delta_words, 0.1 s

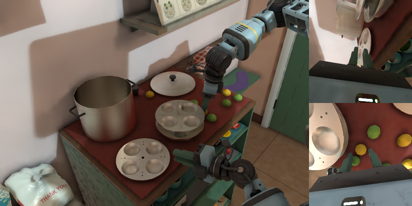R 175 642 825, -15 99 3, 25 1 97, 47. L 46 637 556, -83 19 52, 16 98 -10, 16. Base. Camera 699, -3 60 80, 100 4 0

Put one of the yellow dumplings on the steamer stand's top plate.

R left 2 down 12 away 1 close 3 L right 0
